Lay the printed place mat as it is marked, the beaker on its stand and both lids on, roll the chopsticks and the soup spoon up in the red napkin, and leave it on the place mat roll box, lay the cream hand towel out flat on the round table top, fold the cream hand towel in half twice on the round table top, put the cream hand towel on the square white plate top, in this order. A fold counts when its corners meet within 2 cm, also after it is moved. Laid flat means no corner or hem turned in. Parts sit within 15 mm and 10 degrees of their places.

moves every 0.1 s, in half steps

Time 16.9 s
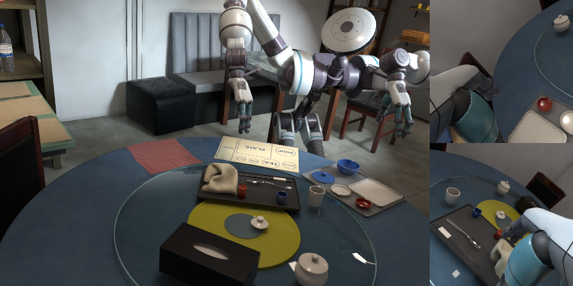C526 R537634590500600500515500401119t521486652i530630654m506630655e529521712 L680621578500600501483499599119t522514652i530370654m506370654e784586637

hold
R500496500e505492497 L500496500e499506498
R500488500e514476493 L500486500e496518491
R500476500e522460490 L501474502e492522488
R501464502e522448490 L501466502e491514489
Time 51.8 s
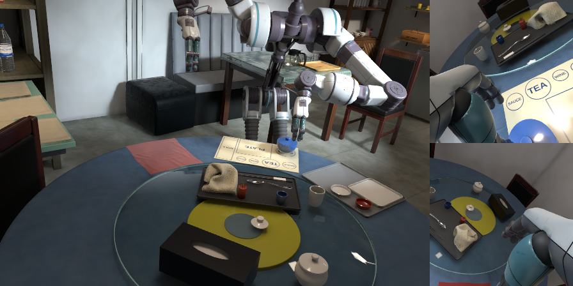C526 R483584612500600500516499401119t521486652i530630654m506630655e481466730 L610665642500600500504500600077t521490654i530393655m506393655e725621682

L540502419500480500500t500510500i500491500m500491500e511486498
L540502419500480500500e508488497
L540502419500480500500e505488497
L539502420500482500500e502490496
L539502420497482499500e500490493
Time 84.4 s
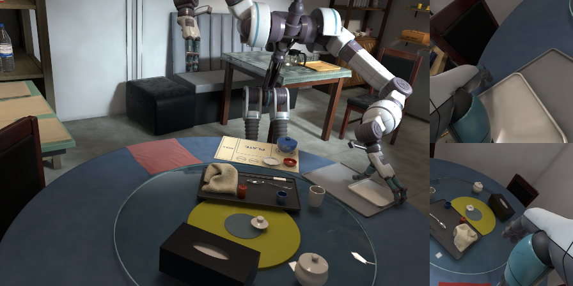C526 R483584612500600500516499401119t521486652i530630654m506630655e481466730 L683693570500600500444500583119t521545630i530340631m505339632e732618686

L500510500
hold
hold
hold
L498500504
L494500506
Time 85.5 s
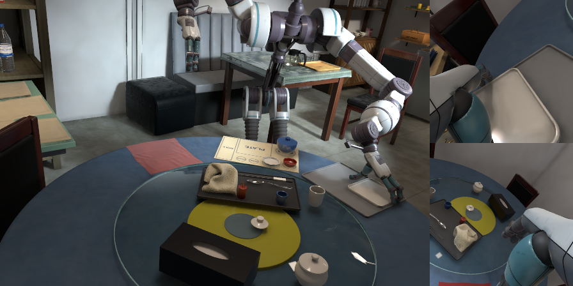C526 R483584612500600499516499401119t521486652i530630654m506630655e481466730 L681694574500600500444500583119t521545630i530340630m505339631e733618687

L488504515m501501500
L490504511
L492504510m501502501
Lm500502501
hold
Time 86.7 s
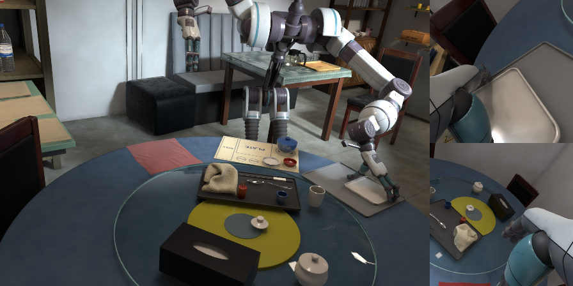C526 R483584612500600500516500401119t521486652i530630654m506630655e481466730 L679694576500600500444500583119t521540633i530340631m506340631e734619688

Lt500497505i500501500
Lt500497505
Lt500496504
Lt500494504
L500502500
hold
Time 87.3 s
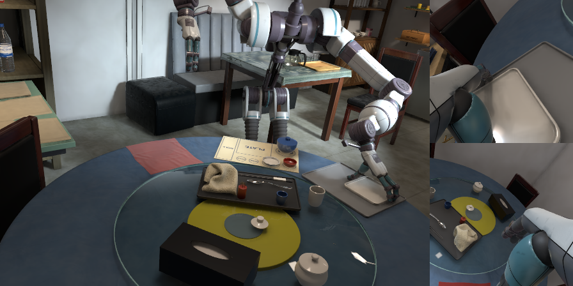C526 R483584612500600499516499401119t521486652i530630654m506630655e481466730 L679694577500600501444499583119t521537638i530340630m505340631e734619688

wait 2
Lt501497502
Lt501493502i500505503m500503501
Lt501485507i500510506m500506503
Lt501478510i500514507m500508503
Lt500484509i500510505m500505502
Lt500489506i500507504m500503501
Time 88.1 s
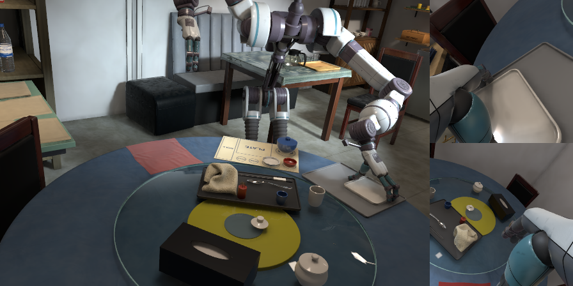C526 R483584612500600499516499401119t521486652i530630654m506630655e481466730 L679694577499600501444499583119t521533639i530344633m505343633e734618688

Lt500494504i500504503m500501501
Lt500498502i500502501m501500500
Lt501500500i499500500m500499500
Lt500501499i500500499
hold
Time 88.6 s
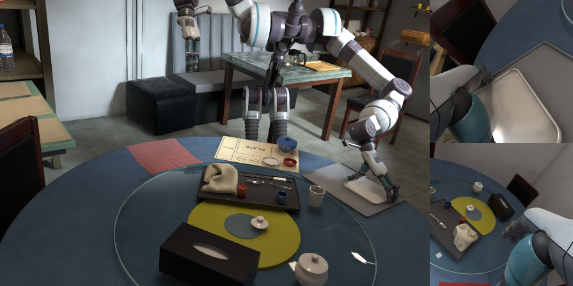C526 R483584612500600500516499401119t521486652i530630654m506630655e481466730 L679694576499600501444499583119t521535638i530343632m506342632e734619688

L500502500t500499501i500500501
L500498500t500498502
L500494500i500501501
L500492500
L500490500
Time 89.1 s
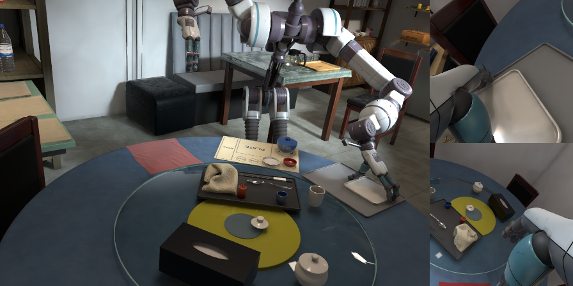C526 R483584612500600500516499401119t521486652i530630654m506630655e481466730 L679693576500600500444500583119t521534639i530343632m505342633e734618688

L500490500
L500490500t500499501i500501501
L500492500t500504498i500499500m500500501
L500492500t500500501i500502503m500504504
L500494500i500503504m500504505
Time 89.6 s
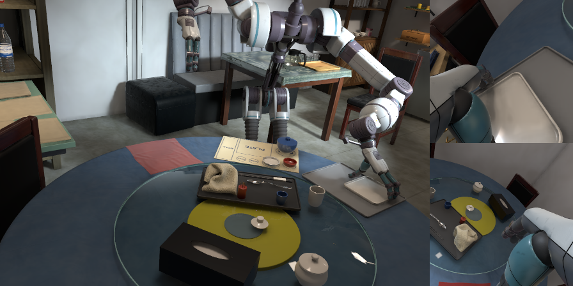C526 R483584612500600499516499401119t521486652i530630654m506630655e481466730 L679691576500600500444500583119t521535639i530343633m505342633e734618688

L500496500t500498502i500505505m500505505
Li500505505m500505505
Li500506505m500506505
Lt500501500i500506505m500505505
Lt500505496i500506505m500506504
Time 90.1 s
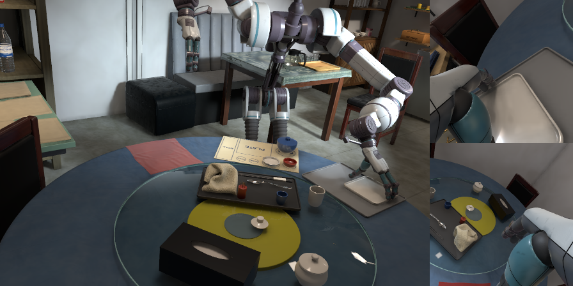C526 R483584612500600499516499401119t521486652i530630654m506630655e481466730 L679690576500600500444500583119t521533641i529351641m506350642e734617688

Li500506505m500507505
Li500507505m500507505
L500502500i500508505m500507504
Li501509505m500508504
Li501509505m500508504
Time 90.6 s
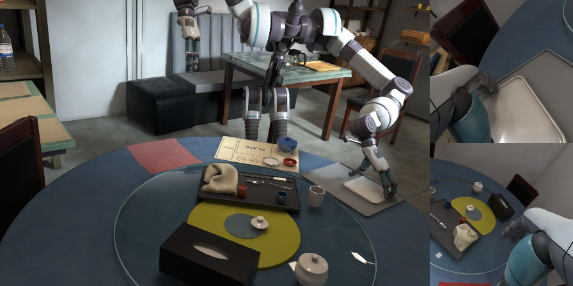C526 R483584612500600499516499401119t521486652i530630654m506630655e481466730 L679689576501600499444501583119t521538637i529358647m505356647e734617688

Li500508505m500507504
Li500509505m500507504
Li500511505m500507504
L499510503504500502500i500512504m500508503
Lm500509503
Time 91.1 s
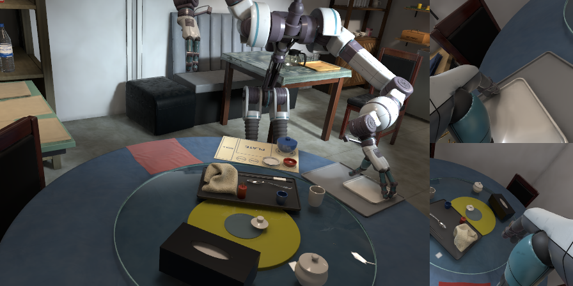C526 R483584612500600499516499401119t521486652i530630654m506630655e481466730 L679688576501600498444503583119t521538637i529365652m505360651e735617688

Lm500509503
Li500499500
Lm500508503
Lm500509503
hold
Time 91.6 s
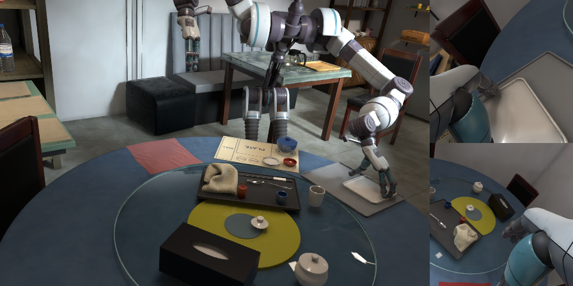C526 R483584612500600499516499401119t521486652i530630654m506630655e481466730 L679688576502600497444503583119t521538637i529369653m506363652e735617688

hold
Lm501510502
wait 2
Lm500508502
hold
Lt500492505i500508503m500507501
Lt500484509i500515504m500511501
Lt500477511i500521505m500515502
Lt501481507
Lt501487505
Lt501489504i500510502m500506500
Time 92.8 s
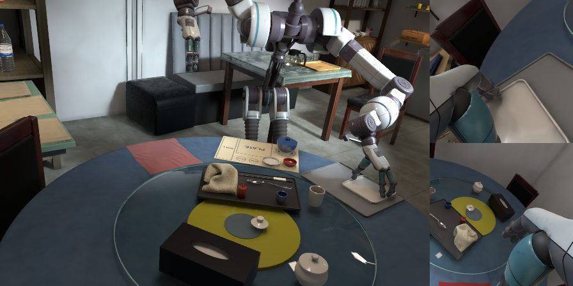C526 R483584612500600499516499401119t521486652i530630654m506630655e481466730 L679688576501600497444503583119t522520648i529384657m505366653e735617688

Lt500505497i500482493m500494495
Lt501520487i500457479m500483487
Lt504526483i500458475m500479484
Lt503521480i501470478m501482485
Lt497507492i501484486m501491490
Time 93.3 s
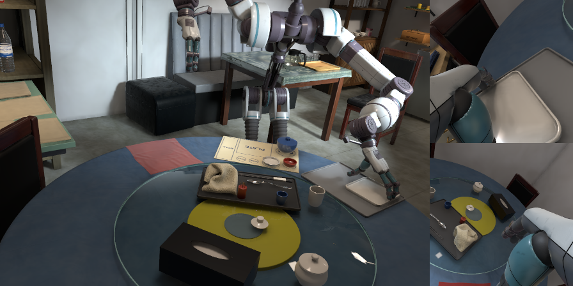C526 R483584611500600500516500401119t521486652i530630654m506630655e481466730 L679690576500600500444500583119t526543633i530344634m506344635e734617688

Lt496501497i500495495m500494495
Li500499500m500498499
Li500501501
hold
hold
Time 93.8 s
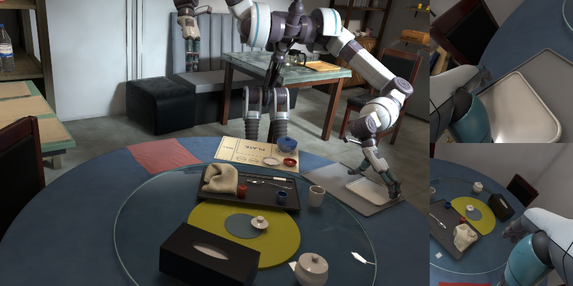C526 R483584612500600499516499401119t521486652i530630654m506630655e481466730 L679690576500600500444500583119t521544630i530340630m506340631e734617688

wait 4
L502502499
hold
hold
hold
L500504500
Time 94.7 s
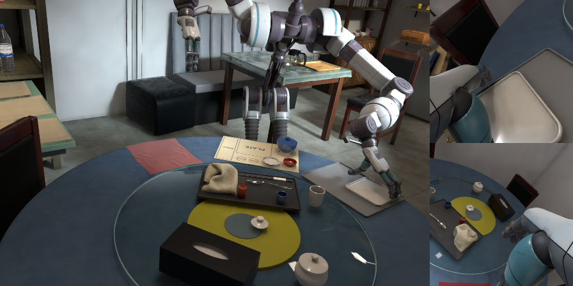C526 R483584612500600499516499401119t521486652i530630654m506630655e481466730 L679690576500600500444500583119t521544630i530340630m506340631e734617688

L500510500
L500516500501500502500
L497518499
L497518499
L500518500
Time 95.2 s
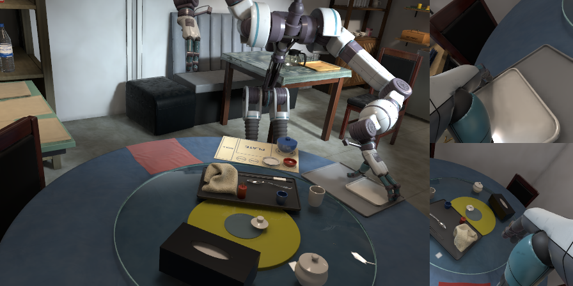C526 R483584612500600499516499401119t521486652i530630654m506630655e481466730 L679693576500600500444500583119t521544630i530340630m506339631e733619688

L500516500
L500514500i500501501
L498508501i500502502
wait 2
Li500503502
hold
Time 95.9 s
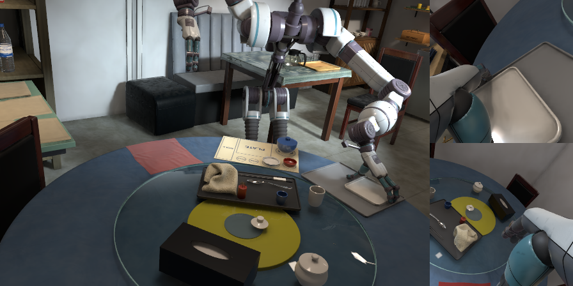C526 R483584612500600499516499401119t521486652i530630654m506630655e481466730 L679695576500600499444500583119t521544630i530339629m506340631e733620689

Lt500496503i500506505m500504504
Lt500495504i500507506m500505505
Lt501500500m500502502
Lt500501499i500505504m500499499
Lt500496503i500505503m500503501
Lt500490507i500509505m500505502
Lt500485510i500513507m500507503
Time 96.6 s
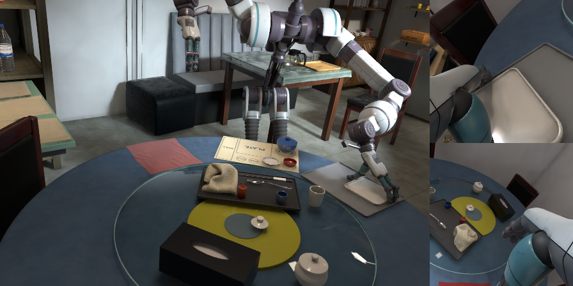C526 R483584612500600499516499401119t521486652i530630654m506630655e481466730 L679695576500600499444501583119t522541633i530342633m506343634e733620689

hold
Lt500488508i500511506m500506503
Lt500491506i500509505m500505503
Lt500495503i500506504m500503502
Lt500499500i500503502m500502501
Lt500501500i500502502m500501501
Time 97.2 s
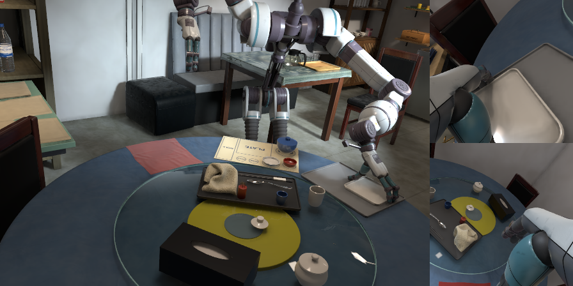C526 R483584612500600499516499401119t521486652i530630654m506630655e481466730 L679694576500600500443500582119t521537635i530344634m506344635e733620689

hold
hold
Lt500497501i500505503m500503502
L498504501
L498502501t500497502
L498500501
